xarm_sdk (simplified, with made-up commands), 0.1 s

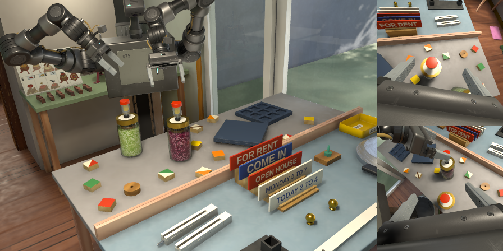R 453 -117 383, 19 64 -74, 96 -28 0, 110. L 529 66 324, 68 1 -74, 1 -100 0, 110. Base. Camera 1845 -126 737, -89 18 -41, 22 97 -6
right.set_servo_cartesian([453.1, -116.6, 383.5, 179.9, -42.1, 74.0])
right.set_gripper_position(849)
left.set_servo_cartesian([528.9, 66.1, 323.9, -179.9, -42.5, 0.5])
left.set_gripper_position(850)
base.move(0.0, 0.0, 0.0)

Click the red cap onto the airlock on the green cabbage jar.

right.set_servo_cartesian([453.2, -115.8, 385.8, 179.8, -42.2, 74.0])
left.set_servo_cartesian([529.1, 66.0, 323.8, -179.9, -42.4, 0.5])
